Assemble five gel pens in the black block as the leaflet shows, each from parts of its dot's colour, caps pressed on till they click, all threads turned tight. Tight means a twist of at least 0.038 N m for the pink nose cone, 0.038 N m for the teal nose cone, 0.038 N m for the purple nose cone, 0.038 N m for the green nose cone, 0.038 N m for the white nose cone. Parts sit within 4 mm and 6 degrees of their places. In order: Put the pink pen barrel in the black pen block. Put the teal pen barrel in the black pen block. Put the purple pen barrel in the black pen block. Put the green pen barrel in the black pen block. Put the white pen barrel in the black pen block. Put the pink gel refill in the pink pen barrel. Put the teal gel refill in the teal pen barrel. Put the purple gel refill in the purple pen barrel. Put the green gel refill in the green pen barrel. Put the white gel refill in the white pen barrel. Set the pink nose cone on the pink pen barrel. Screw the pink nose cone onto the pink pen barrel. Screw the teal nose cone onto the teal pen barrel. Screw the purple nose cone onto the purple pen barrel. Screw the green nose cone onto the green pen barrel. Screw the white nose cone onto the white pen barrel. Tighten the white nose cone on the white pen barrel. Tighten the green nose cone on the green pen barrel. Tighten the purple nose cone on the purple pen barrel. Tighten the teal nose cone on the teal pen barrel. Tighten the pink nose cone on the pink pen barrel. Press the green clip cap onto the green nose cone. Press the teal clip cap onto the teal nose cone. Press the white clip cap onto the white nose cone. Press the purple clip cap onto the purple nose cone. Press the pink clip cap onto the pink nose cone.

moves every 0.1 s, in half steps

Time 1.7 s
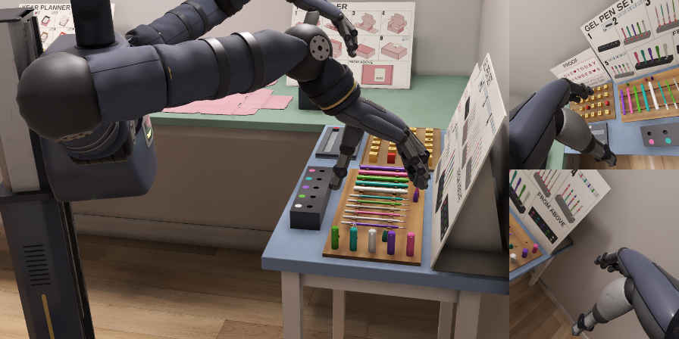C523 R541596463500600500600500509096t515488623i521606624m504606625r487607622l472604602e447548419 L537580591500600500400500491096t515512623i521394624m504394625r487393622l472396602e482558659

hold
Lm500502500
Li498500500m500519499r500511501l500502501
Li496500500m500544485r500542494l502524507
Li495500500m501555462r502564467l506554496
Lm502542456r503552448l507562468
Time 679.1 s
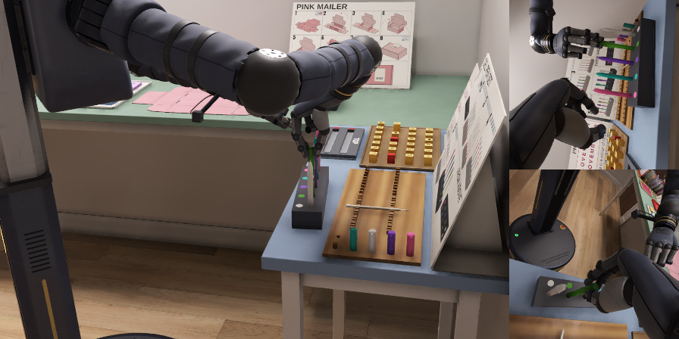C523 R525619550503600499416503553002t515538624i524555625m505556625r490543556l478541551e503563477 L515622602577564504465537586009t515470624i516436625m506456574r490459566l478461559e420599683

R499498498501500502500
R499490498
R497484499
R497482499t501511497i498494498m501493497l500501500
R498486501
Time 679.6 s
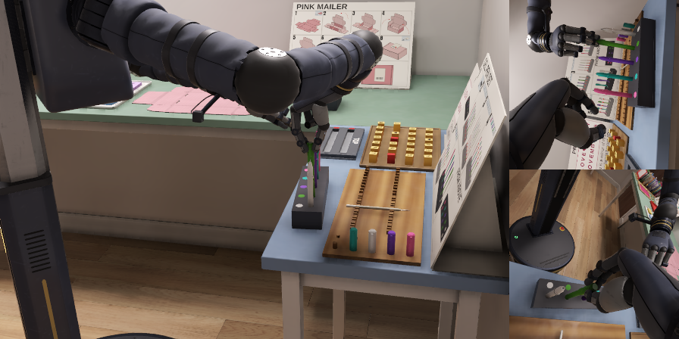C523 R525616550503600500416502553003t515537624i524556625m506556625r490543556l478542551e503562476 L515622602577564504465537586009t515470624i516436625m506456574r490459566l478461559e420599683

Rt501511496
Rt501512496i499494498l501500500
hold
hold
R500506500
R502514499
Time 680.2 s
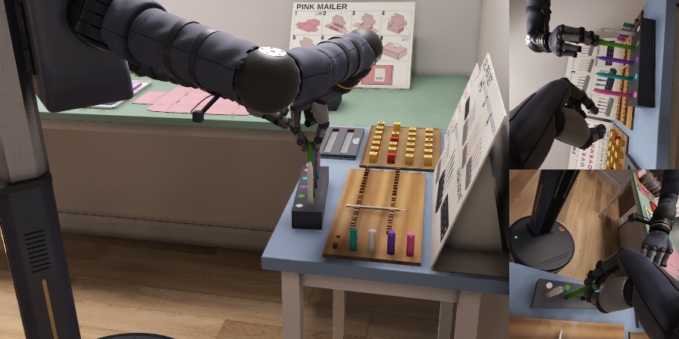C523 R525616550503600500416502553004t515537624i524556625m507556625r490543556l478542551e503562476 L515622602577564504465537586009t515470624i516436625m506456574r490459566l478461559e420599683

R502514499t500511496i498495498
R500510500t500508498i499496499m499495498
Rt500503499i500499499m500498499
Rt500499500i500501500m500501500
R500500500t500498500i500502500m501502500
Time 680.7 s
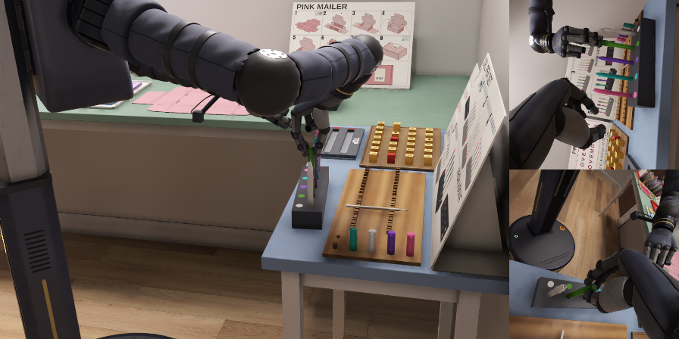C523 R525618550503600500416502553006t515536625i524556625m507557625r490543556l478542551e503563476 L515622602576564504465537586009t515470624i516436625m506456574r490459566l478461559e420599683

Rt500497500i500503500m500503500
Rt500496500i500504500m500504500
Rt500495500i500507500m500507500r500498504l500498504
Rm500505500r500499504l500499503
Rr500498507l501498506
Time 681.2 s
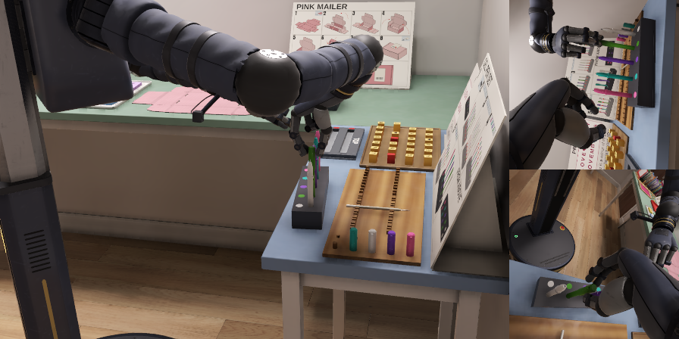C523 R525618550503600500416502553018t515530625i524564625m507564625r490541559l478540553e503563476 L515622602576564504465537586009t515470624i516436625m506456574r490459566l478461559e420599683

Rl500499503
R500498500i499500500r500500504l500500503
R500486500r500500502l500500502
R501472497500502500500r500500502
R506460481500504500500
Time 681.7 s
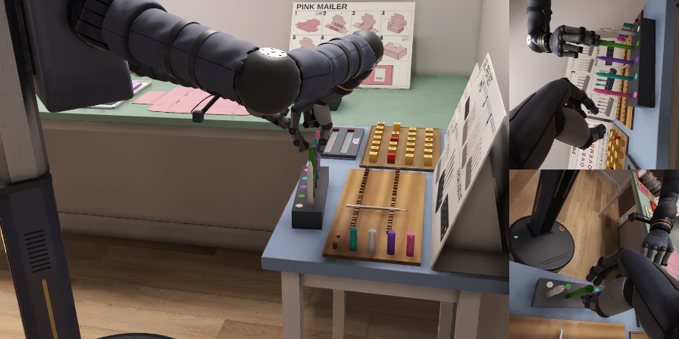C523 R525615550502600500416502554020t515529625i523565625m507565625r490541564l478540558e503562476 L515622602576564504465537586009t515470624i516436625m506456574r490459566l478461559e420599683

R512458462501504502500r500500502l501500501
R521480440501504502500e479476471
R528508422
R529528420498502501500
R528540422499504503500l500499501
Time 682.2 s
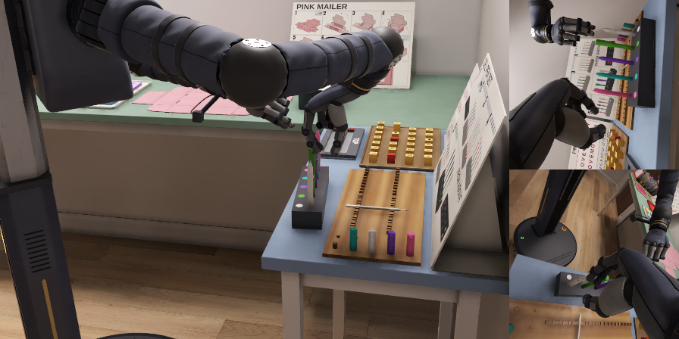C523 R531612535502600500417501556020t515529625i523565625m507565625r490541566l479540559e498557469 L515622602577564504465537586009t515470624i516436625m506456574r490459566l478461559e420599683

R525548426
R524554430500504500500
R523558433
R521558438500502500500
R518554449500504500500
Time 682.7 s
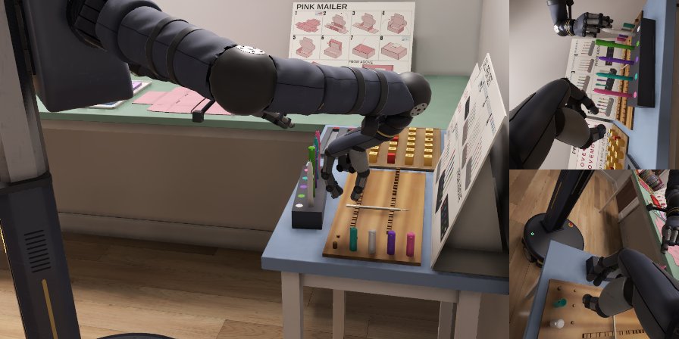C523 R538628514500600500419500559020t515529625i523565625m507565625r490541566l479539560e495559467 L515622602576564504465537586009t515470624i516436625m506456574r490459566l478461559e420599683

R515546463
R509534476498502501500
R504522488498502501500
R501510496500502500500
hold
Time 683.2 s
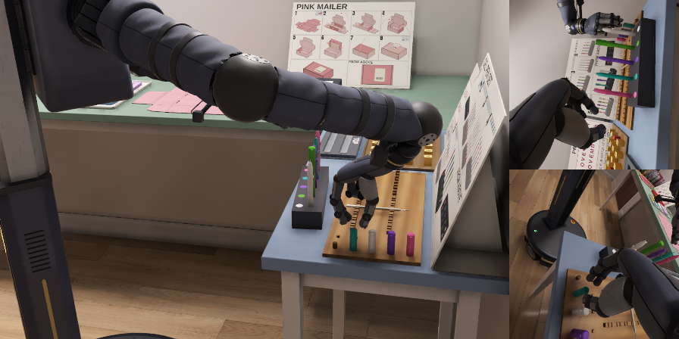C523 R541636508499600500421499561020t515529625i523565625m507565625r490541566l479539560e496562468 L515622602576564504465537586009t515470624i516436625m506456574r490459566l478461559e420599683

hold
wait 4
R501498502
hold
hold
hold
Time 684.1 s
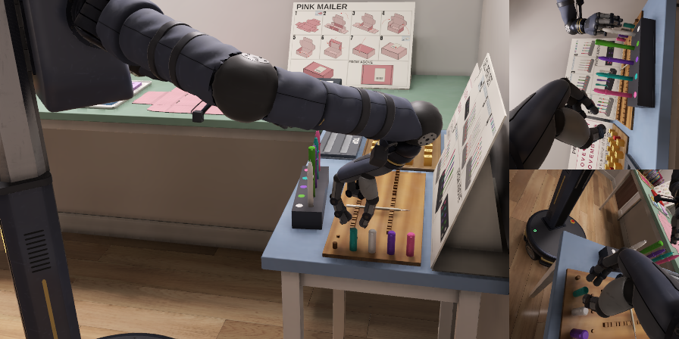C523 R541636508500600500421500561020t515529625i523565625m507565625r490541566l479539560e496562468 L515622602576564504465537586009t515470624i516436625m506456574r490459566l478461559e420599683

R500510500
R500522500499500498500
R497526499
R498524501
R500518500
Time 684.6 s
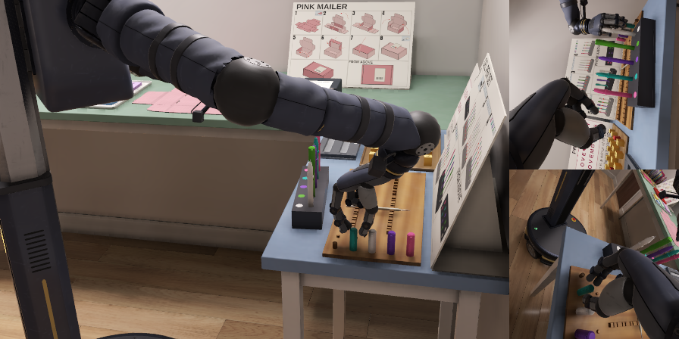C523 R541641508500600500421500562020t515529625i523565625m507565625r490541566l479539560e496564469 L515622602576564504465537586009t515470624i516436625m506456574r490459566l478461559e420599683

R500512500
hold
hold
Rt500505500i500496500m500496500
Rt500506500i500495500m500495500
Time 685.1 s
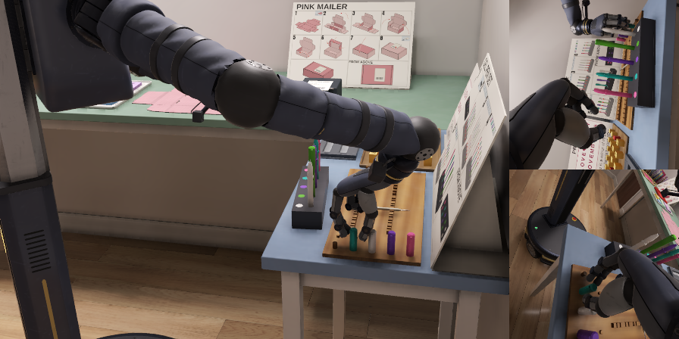C523 R541643508500600500421500561019t515530625i523564626m507564625r490541566l479539560e496565469 L515622602576564504465537586009t515470624i516436625m506456574r490459566l478461559e420599683

R500500500i500495500m500495500
Rt500505500i500494500m500495500
Rt500505500i500495500m500495500
Rt500503500i500494500m500494500
Rt500503499i500498499m499498499
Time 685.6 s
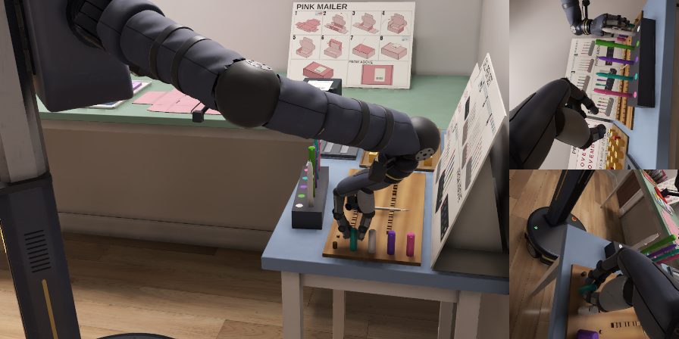C523 R541643508500600500421500561006t515535625i524557626m507557626r490541566l479539560e496564469 L515622602577564504465537586009t515470624i516436625m506456574r490459566l478461559e420599683

Rt501508497i499497498m499497498r500500498l500501499
Rt501513495i499496498m499496497r500500497l501500497
Rt501513495i499495498
Rt501512496i499494498m500495497r500500497l501500497
Rr500500497l501500497
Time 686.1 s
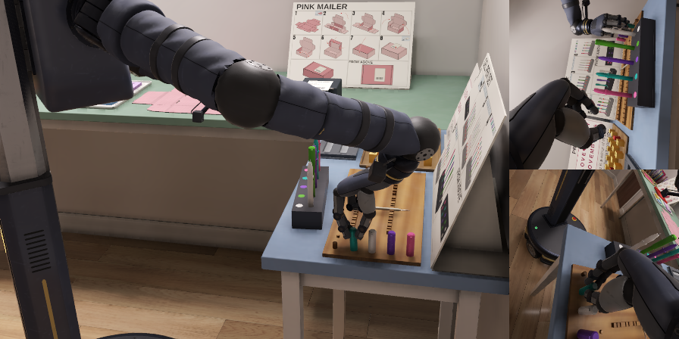C523 R541643508500600500421500562004t515538624i524557625m506557625r490540563l479539557e496565469 L515622602576564504465537586009t515470624i516436625m506456574r490459566l478461559e420599683

Rm500494498
Rm500494498r500500497l500500498
hold
R500498500r500500497l500500498e502490499
R499486503
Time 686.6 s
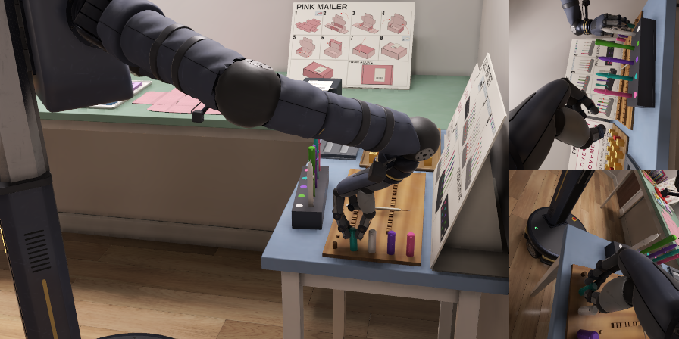C523 R541643508500600500421500561004t515538624i524557625m507557625r491540559l479539554e497564469 L515622602576564504465537586009t515470624i516436625m506456574r490459566l478461559e420599683

R498470507500498500500
R495452523t501511497r499501498l500501499
R494440542500496500500
R489436561
R488436576500498500500
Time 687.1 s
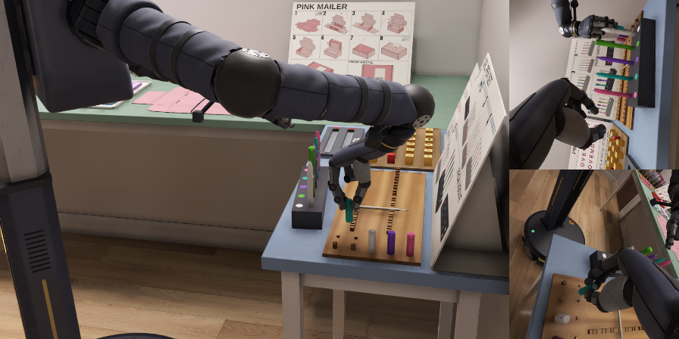C523 R539629517501600500420501560004t515537624i524557625m507557625r490541557l479540552e496560468 L515622601577564504465537586009t515470624i516436625m506456574r490459566l478461559e420599683

R486442583r500502499l500501499
R485448586503498501500
R486452587503496501500
R485454590
R483460593500498500500e533500539
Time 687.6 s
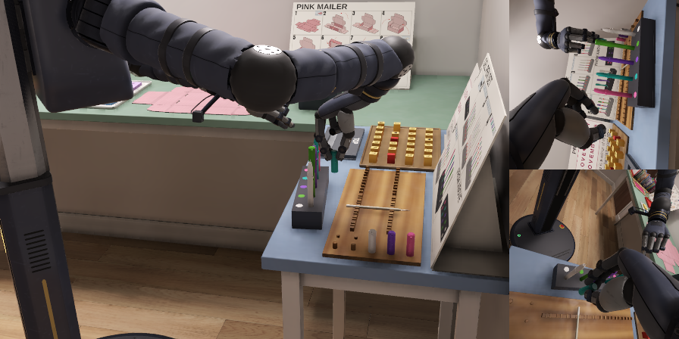C523 R535615540500600500418500558004t515537624i524557625m507557625r490543556l478541551e502561475 L515622602576564504465537586009t515470624i516436625m506456574r490459566l478461559e420599683

R483464593500496500500
R484470594
R485476592502498499500
R488484580502498499500
R489492565500498500500
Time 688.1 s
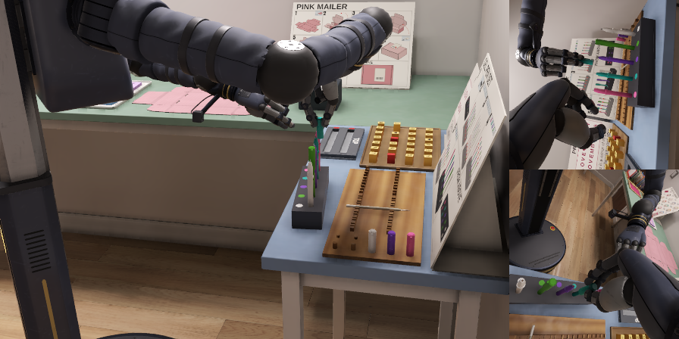C523 R531608565501600500417500555004t515538624i524557625m507557625r490543556l478541551e512562489 L515622602576564504465537586009t515470624i516436625m506456574r490459566l478461559e420599683

R492500545500496500500
R495504527
R498504511
hold
hold
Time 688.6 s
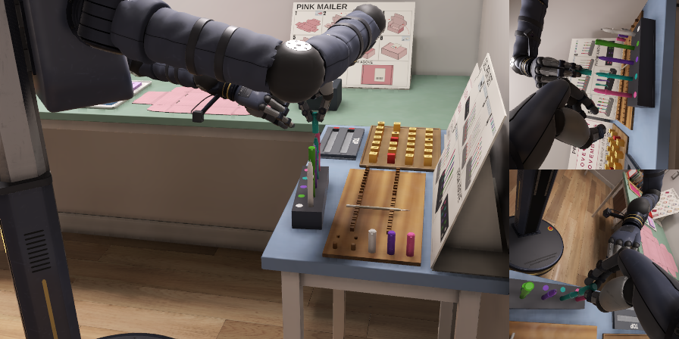C523 R530608572501600500416500554004t515538624i524557625m507557625r490543556l478541551e514564494 L515622602576564504465537586009t515470624i516436625m506456574r490459566l478461559e420599683

hold
R502502499503500503500t502513495i498492497m499493496l500501500
R501504497506500504500t502517493i498490496m499491495
R501512497505500502500
R499520498t502518493i498490496m500491496
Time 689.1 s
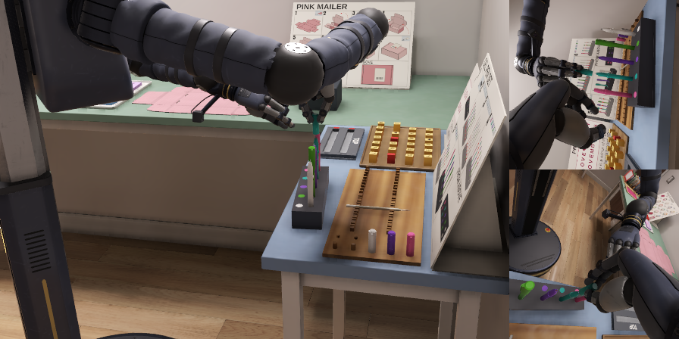C523 R530609572499600503416497554003t515538624i524556625m506557625r490543556l478542551e513565494 L515622602576564504465537586009t515470624i516436625m506456574r490459566l478461559e420599683

R500524500e501502502
R500526500
R500526500
R500528500
R500522500
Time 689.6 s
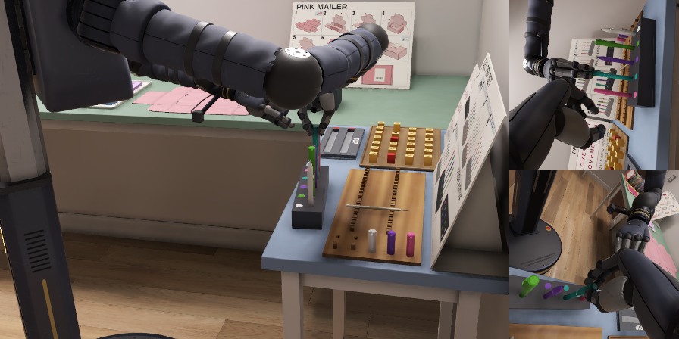C523 R530617572499600504416497554003t515538624i524556625m507557625r490543556l478542551e513567494 L515622602576564504465537586009t515470624i516436625m506456574r490459566l478461559e420599683

R500516500
R500512500
R498510501
R499512498
R499514498
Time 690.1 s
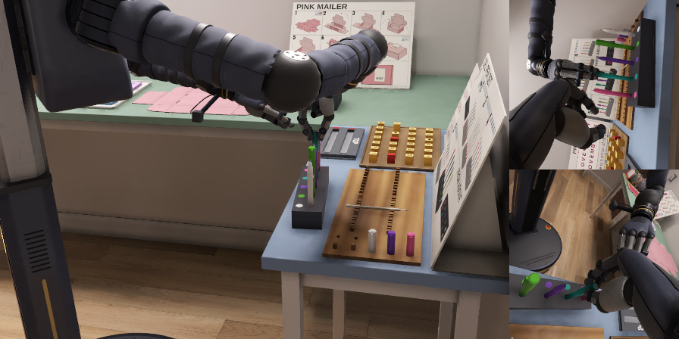C523 R530619572499600504416497554003t515538624i524556625m507557625r490543556l478542551e513568494 L515622602577564504465537586009t515470624i516436625m506456574r490459566l478461559e420599683

R501514497
hold
R497506499
R497498499499498503500
R499492498
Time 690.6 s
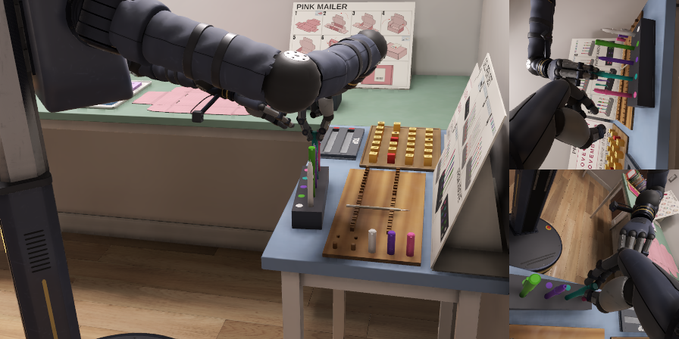C523 R529619572499600504416497554003t515538624i524556625m507557625r490543556l478542551e513568494 L515622602577564504465537586009t515470624i516436625m506456574r490459566l478461559e420599683

R499486498
R497482499
R498486501
R500492500
hold
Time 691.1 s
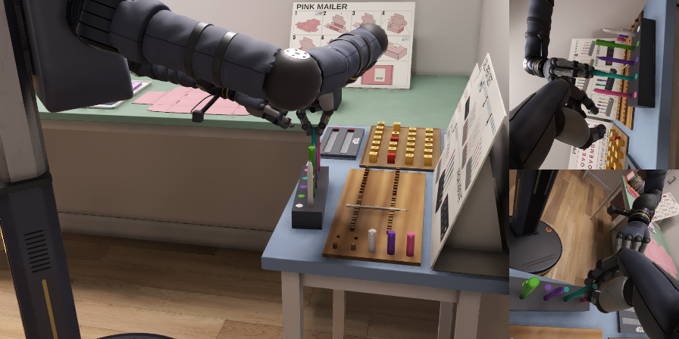C523 R529616572498600504415496553003t515538624i524556625m507557625r490543556l478542551e513567494 L515622602577564504465537586009t515470624i516436625m506456574r490459566l478461559e420599683

hold
hold
R500508500t502517494
R500514500t502516495m499491496
R500514500t502515495m499492496
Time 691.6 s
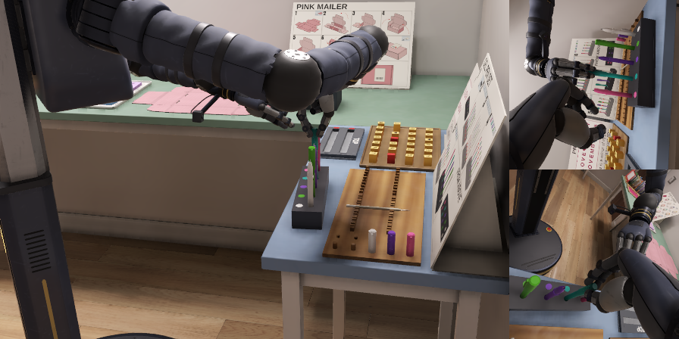C523 R529617572498600504415496553003t515538624i524556625m507557625r490543556l478542551e513567494 L515622602577564504465537586009t515470624i516436625m506456574r490459566l478461559e420599683

R500510500t502512496i498493498m499494497
Rt501504498i499498499m500498499
Rt500499500i500501500m501501500
Rt500498500i500502500m501503500
Rt500497500i500503500m500504500
